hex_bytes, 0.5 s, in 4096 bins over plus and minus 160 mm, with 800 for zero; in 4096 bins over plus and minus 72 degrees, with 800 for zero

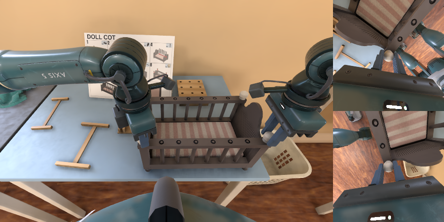R 268 328 236, 0 100 0, 3 0 100, 26. L -62 328 231, 1 100 1, 41 1 -91, 25. Base. Head 0 45. Camera 513, 0 71 71, 100 0 0

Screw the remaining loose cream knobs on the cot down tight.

7FD8078047FD7FA4CCA098077FF8018067FC4B5ADD800800800800800
